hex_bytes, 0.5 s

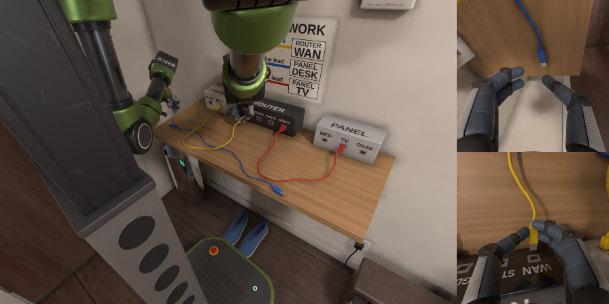R 0 548 844, -24 97 -2, -81 -19 55, 6, tips 0 -13 143, 12 6 145, -12 14 146. L -310 512 897, 1 92 39, -84 22 -49, 28, tips 0 23 146, 12 -22 146, -12 -22 146. Base. Camera 1419, -6 65 75, 100 9 0

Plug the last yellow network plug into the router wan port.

7097EE7D57C36B6803FFF8008008008008008008008008008017FB800800800800C8C800800800800800800800800800800800800
